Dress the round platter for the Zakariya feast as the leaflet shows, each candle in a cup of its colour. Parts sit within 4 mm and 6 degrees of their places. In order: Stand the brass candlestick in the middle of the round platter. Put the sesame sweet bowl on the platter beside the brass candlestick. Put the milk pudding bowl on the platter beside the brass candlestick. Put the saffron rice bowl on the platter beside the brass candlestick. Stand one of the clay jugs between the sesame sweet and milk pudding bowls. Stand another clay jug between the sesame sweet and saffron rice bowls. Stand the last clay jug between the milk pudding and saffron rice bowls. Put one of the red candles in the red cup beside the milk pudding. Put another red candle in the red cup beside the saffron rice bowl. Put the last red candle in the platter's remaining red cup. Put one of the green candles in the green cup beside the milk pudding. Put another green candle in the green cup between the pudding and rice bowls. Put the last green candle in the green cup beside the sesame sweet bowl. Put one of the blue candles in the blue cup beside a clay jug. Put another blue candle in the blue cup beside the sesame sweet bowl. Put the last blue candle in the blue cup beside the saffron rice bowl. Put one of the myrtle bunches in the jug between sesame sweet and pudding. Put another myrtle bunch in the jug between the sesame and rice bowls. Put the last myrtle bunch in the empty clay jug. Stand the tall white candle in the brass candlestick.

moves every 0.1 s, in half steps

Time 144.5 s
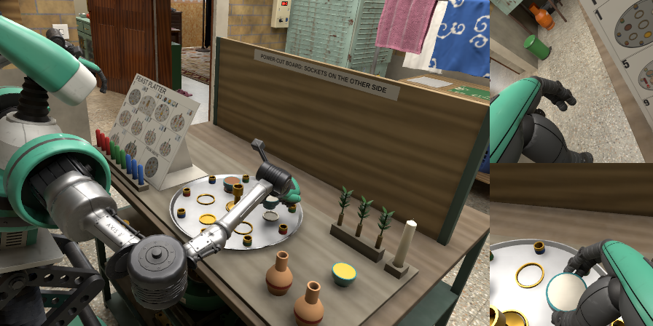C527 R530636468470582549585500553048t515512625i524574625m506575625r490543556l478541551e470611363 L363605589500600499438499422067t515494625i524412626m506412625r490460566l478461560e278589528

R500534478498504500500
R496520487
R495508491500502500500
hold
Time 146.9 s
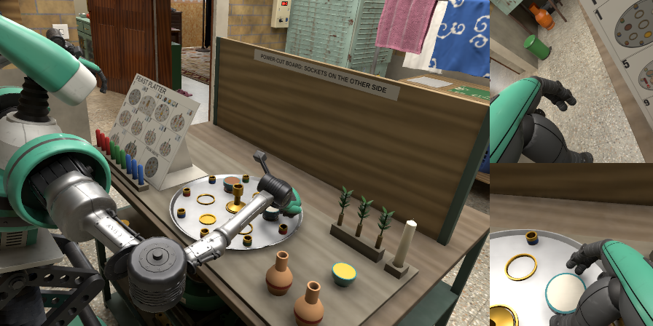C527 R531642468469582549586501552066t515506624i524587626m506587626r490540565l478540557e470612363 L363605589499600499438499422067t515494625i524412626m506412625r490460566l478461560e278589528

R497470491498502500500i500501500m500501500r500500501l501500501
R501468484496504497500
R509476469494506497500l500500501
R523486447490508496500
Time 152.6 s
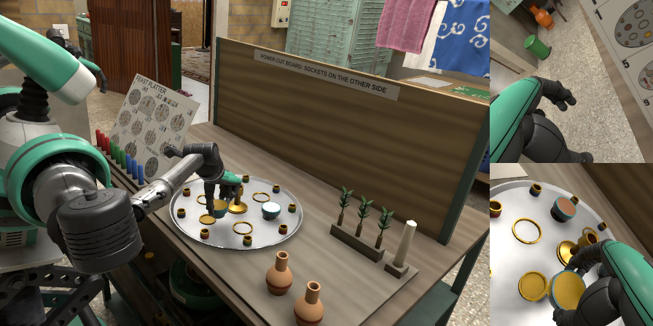C527 R491635456501600499545500589048t515515624i524577625m505577625r490543556l478542551e454580350 L363605589499600499438499422067t515494625i524412626m506412625r490460566l478461560e278589528

R449526524500486502500
R474528508500492500500
R490518500
R494506497502498500500
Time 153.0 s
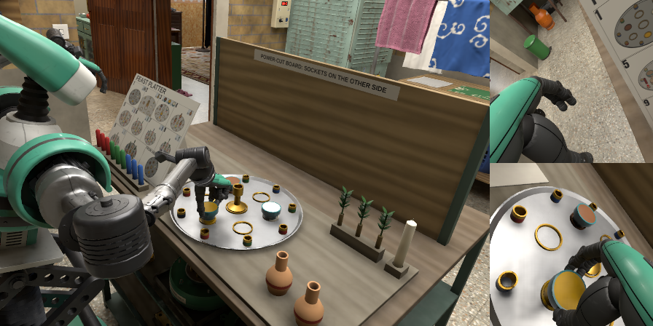C527 R486640459500600499541500591048t515515624i524577625m505577625r490543556l478542551e458584351 L363605589499600499438499422067t515494625i524412626m506412625r490460566l478461560e278589528

hold
R499500494
hold
R499504494500500498500
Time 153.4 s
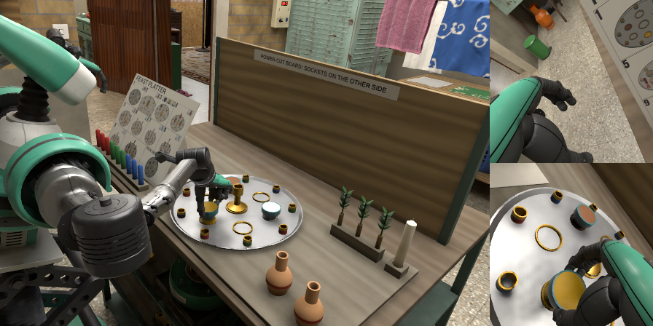C527 R486640459500600500540500592048t515515624i524577625m505577625r490543556l478542551e458583351 L363605589500600499438499422067t515494625i524412626m506412625r490460566l478461560e278589528

R499508496
R497512495
R497514495t501529493i499485497m501485496
R497510495t500510499i500495499m500495499
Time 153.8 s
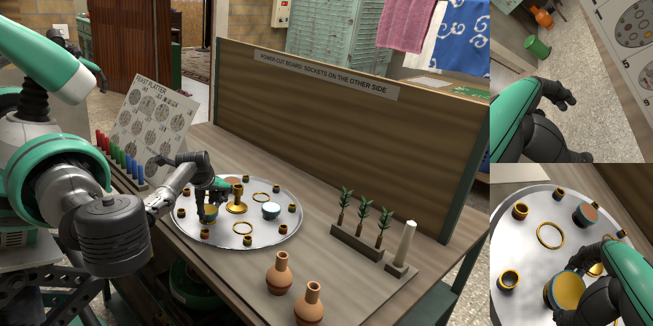C527 R486643460501600500540500591048t515515624i524577625m506578625r490543556l478542551e458584351 L363605589500600499438499422067t515494625i524412626m506412625r490460566l478461560e278589528

R497506495t500499500i500501500m500501500
Rt500499500i499502500
Rt501499500i499502500m500502500
Rt501498500i500502500m500502500
Rt501494500i500505500m500505500r500499501l500499501
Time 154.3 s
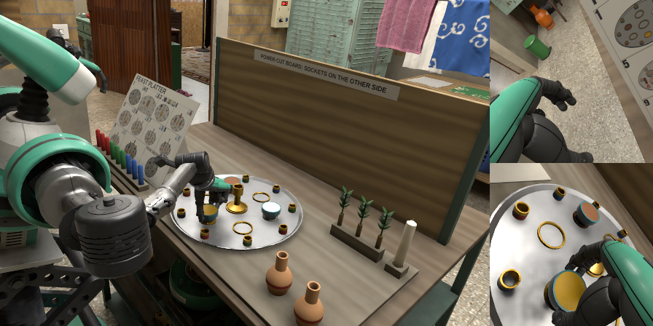C527 R486643460501600500540500591054t515511624i524580625m505581625r490543556l478542551e458584352 L363605589499600499438499422067t515494625i524412626m506412625r490460566l478461560e278589528

Rt500491500i500509500m500509500r500499502
Rt500495500i500506500m501507500r500498506l501498505
Rm501503500r500499504l500499504
Rt500501500r500497505l500499503
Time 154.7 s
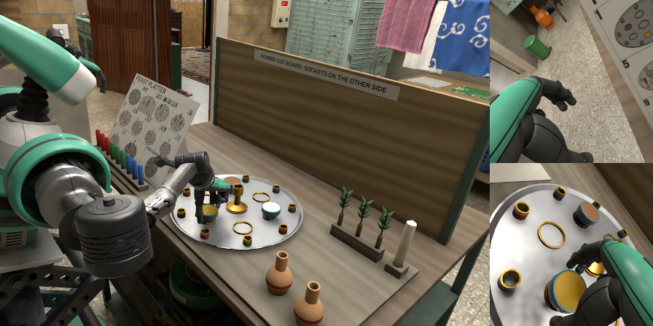C527 R485643460501600500540500591068t515505624i524587625m506588625r490541560l478540555e458584352 L363605589500600499438499422067t515494625i524412626m506412625r490460566l478461560e278589528

Rr500498504l501498503
R499494494t500501500l501499503
R499480494500502498500
R502470490500504498500r500501501
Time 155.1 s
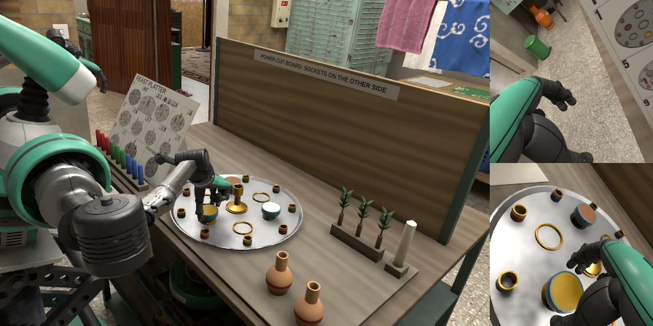C527 R486640459501600500541499591067t515506624i524587625m506588625r490539564l479539558e458583351 L363605589499600499438499422067t515494625i524412626m506412625r490460566l478461560e278589528

R507470481500506500500r500501501l500500501
R518474467500510500500t500504500i500495500m500496500r500501502l500500501
R531476446500514500500t500510500i500490500m500490500
R544476430500518500500t500512500i500488500m500488500
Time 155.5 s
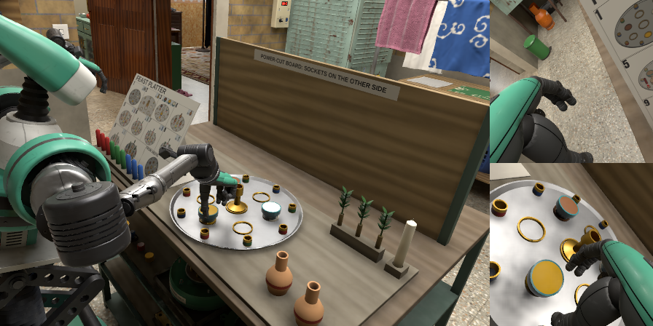C527 R491634452501600500549500587054t515512625i524581625m506581625r490540566l479539559e451577348 L363605589500600499438499422067t515494625i524412626m506412625r490460566l478461560e278589528

R552474420500524500500t500511500i500490500m500489500
R557474416500528500500t500503500i500495500m500495500
R557474416500532500500t500502500i500497500m500497500
R554476418498534500500
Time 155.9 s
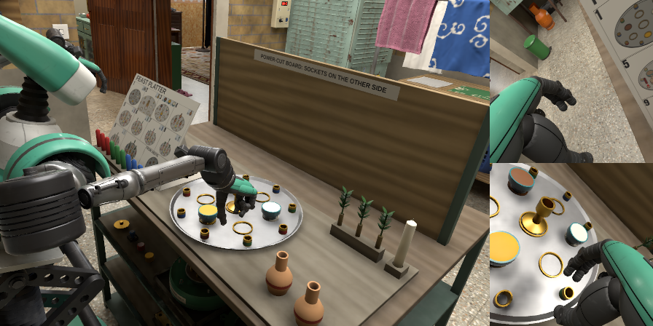C527 R504629434501600500567499574040t515518625i524573625m506573625r490540566l479539559e437570345 L363605589500600499438499422067t515494625i524412626m506412625r490460566l478461560e278589528

R549476423498534500500t501509498i500495499m500495498r500500498l500501499
R547478427500536500500t500502500i500499500m500499500r499500500l500500501
R547478429500536500500i500501500
R546480431498536500500m500502501r500500501
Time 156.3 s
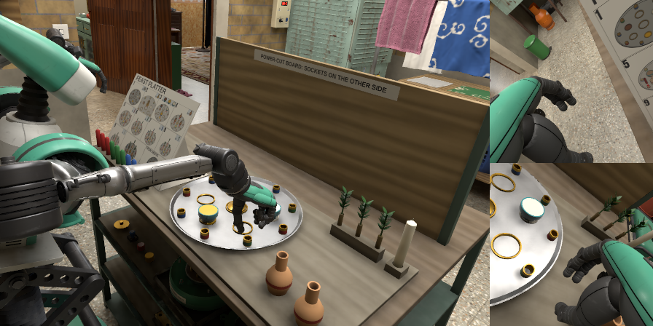C527 R515624419500600500585500553036t515521624i524572625m506572625r490540566l478539560e431567344 L363605589500600499438499422067t515494625i524412626m506412625r490460566l478461560e278589528

R546480431498534500500l501500500
R547478429498534498500
R547478425500536498500
R549476423500536500500
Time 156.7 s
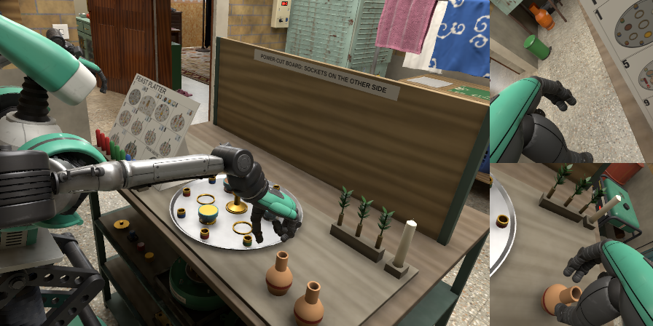C527 R525619404500600501596499529037t515521625i524573625m506572625r490540566l479539560e429564345 L363605589500600499438499422067t515494625i524412626m506412625r490460566l478461560e278589528

R554474420500532500500
R556478418498530500500
R554486418498528500500
R549498425498524500500
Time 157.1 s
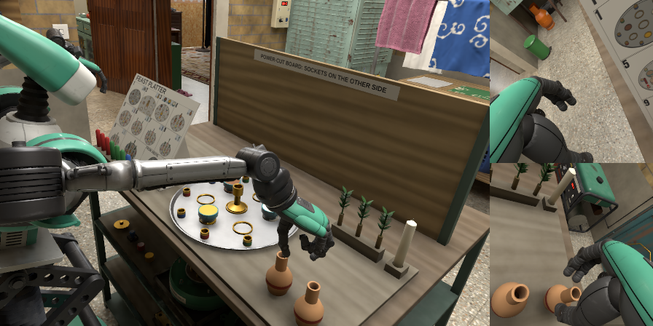C527 R536615389500600500600500510037t515521625i524573625m506572625r490540566l479539560e432563347 L363605589500600499438499422067t515494625i524412626m506412625r490460566l478461560e278589528

R539516440500518500500
R527530458500512498500
R514534476498508498500
R504530489498506500500
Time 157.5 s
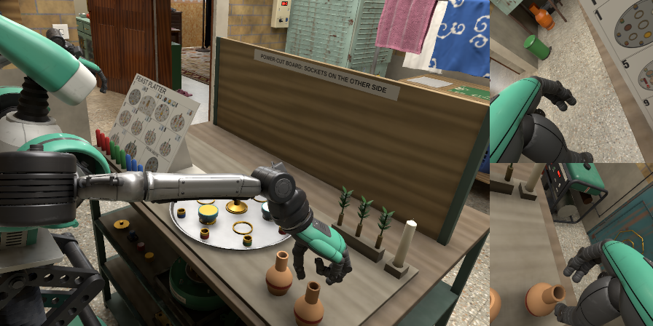C527 R543621379500600500600500499037t515521625i524573625m506572625r490540566l479539560e436564347 L363605589500600499438499422067t515494625i524412626m506412625r490460566l478461560e278589528

hold
R496504499
hold
hold
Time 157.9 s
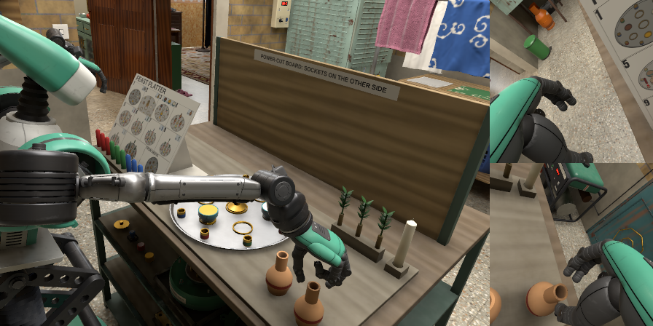C527 R543622379500600500600500498037t515521625i524573625m506572625r490540566l479539560e436564347 L363605589500600499438499422067t515494625i524412626m506412625r490460566l478461560e278589528

Re526518500
Re528538491
Re531554485
R498502498e533560487
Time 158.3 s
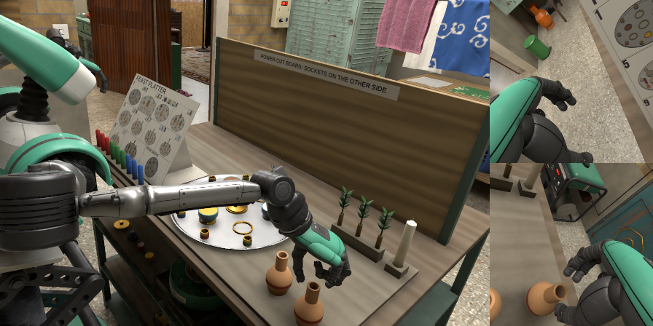C527 R543621379500600500600500498037t515521625i524573625m506572625r490540566l479539560e437570344 L363605589500600499438499422067t515494625i524412626m506412625r490460566l478461560e278589528

Re534560490
Re536560494
Re535554498
Re536556500
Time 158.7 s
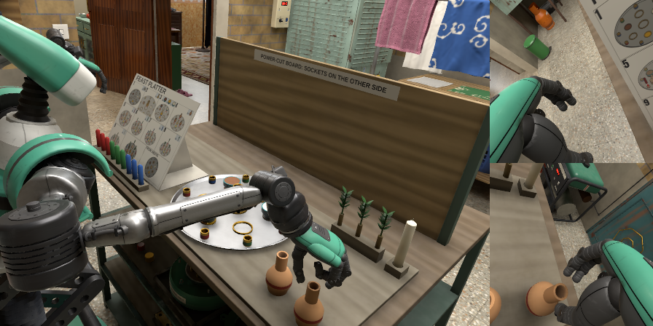C527 R543622379500600500600500498037t515521625i524573625m506572625r490540566l479539560e438581341 L363605589499600499438499422067t515494625i524412626m506412625r490460566l478461560e278589528

Re536554502
Re535548506
Re537544510
R498502500e533546510
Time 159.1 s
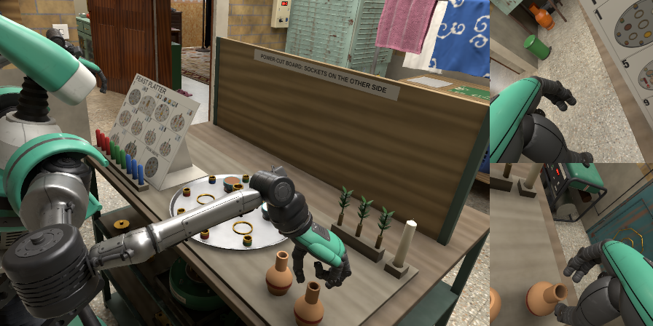C527 R543621379500600500600500498037t515521625i524573625m506572625r490540566l479539560e441591340 L363605589499600499438499422067t515494625i524412626m506412625r490460566l478461560e278589528

Re534540512
Re534534514
R496502497e530532513
Re532524516
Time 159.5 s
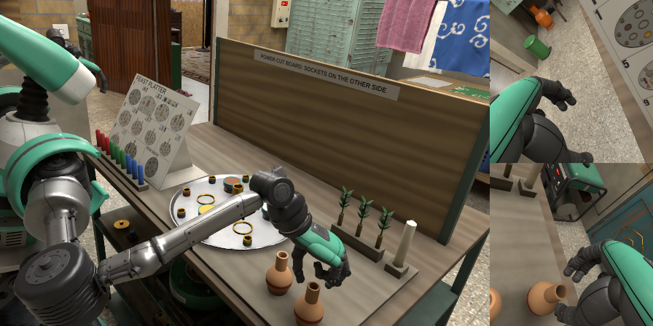C527 R543621379500600500600500498037t515521625i524573625m506572625r490540566l479539560e443599340 L363604589500600499438499422067t515494625i524412626m506412625r490460566l478461560e278589528

hold
hold
hold
hold
R498510498
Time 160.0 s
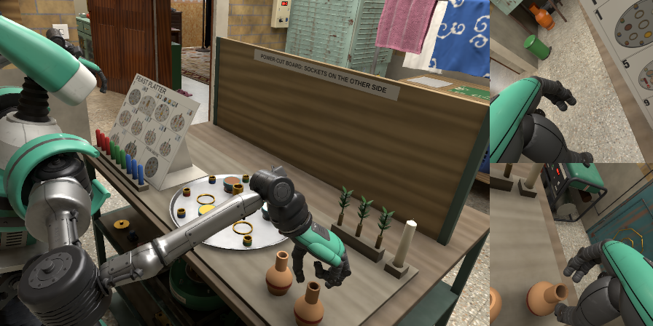C527 R543621379500600500600500498037t515521625i524573625m506572625r490540566l479539560e444601341 L363604589500600499438499422067t515494625i524412626m506412625r490460566l478461560e278589528

R498520500t500504500i500498500m500497500
R498530500t500506500i500495500m500495500
R498532498
R498528498t500505500i500495500m500495500
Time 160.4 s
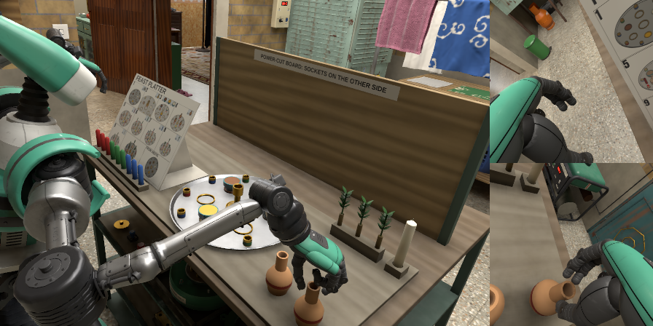C527 R543626379500600500600500498030t515525625i524570625m506569625r490540566l479539560e442601340 L363605589499600499438499422067t515494625i524412626m506412625r490460566l478461560e278589528

R498522498t500505500i500495500m500495500
Ri500495500m500495500
Rt500504500i500495500m500495500
Rt500499500i500495500m500499500
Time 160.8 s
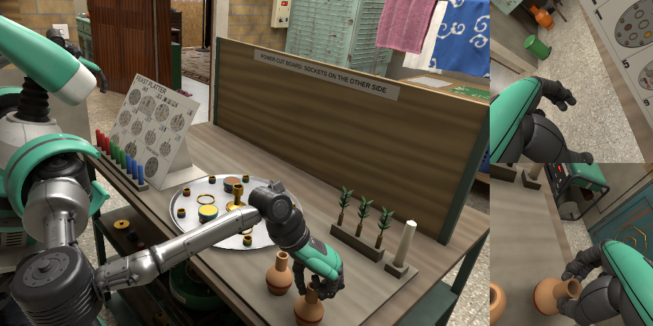C527 R543629379500600500600500498020t515529625i524564625m506564626r490540566l479539560e442601340 L363605589500600499438499422067t515494625i524412626m506412625r490460566l478461560e278589528

R496502497502500500500i500497500
Rt501515496i499495498m500493497r500500499l500500499
R498502498t503529490i498490496m499487495r500500497l500500497
Rt502525491i498491496m499489495l501500497
